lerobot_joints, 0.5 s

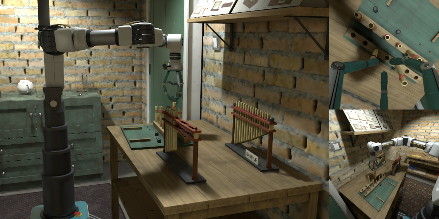R joints 96 28 -98 96 94 -84 -27, 610 -75 1010, 0 0 -100, -6 100 0, 27, tips 0 -20 200, 18 10 200, -17 10 200. Torso joints 413. Base. Camera 66 -1854 1333, 26 94 -20, 96 -26 1
{"j1.pos": 95.9, "j2.pos": 28.5, "j3.pos": -97.6, "j4.pos": 95.9, "j5.pos": 93.7, "j6.pos": -84.5, "j7.pos": -26.8, "grip.pos": 15, "thumb_x.pos": 0.0, "thumb_y.pos": -20.1, "thumb_z.pos": 199.8, "index_x.pos": 17.6, "index_y.pos": 9.7, "index_z.pos": 199.6, "middle_x.pos": -16.8, "middle_y.pos": 9.7, "middle_z.pos": 199.6, "t1.pos": 412.7, "forward.pos": 0.0, "left.pos": 0.0, "turn_left.pos": 0.0}

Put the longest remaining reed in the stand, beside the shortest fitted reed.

{"j1.pos": 93.5, "j2.pos": 15.3, "j3.pos": -97.5, "j4.pos": 83.1, "j5.pos": 93.3, "j6.pos": -83.6, "j7.pos": -26.2, "grip.pos": 15, "thumb_x.pos": 0.0, "thumb_y.pos": -20.1, "thumb_z.pos": 199.8, "index_x.pos": 17.7, "index_y.pos": 9.7, "index_z.pos": 199.5, "middle_x.pos": -16.9, "middle_y.pos": 9.7, "middle_z.pos": 199.6, "t1.pos": 415.3, "forward.pos": 0.0, "left.pos": 0.0, "turn_left.pos": 0.0}
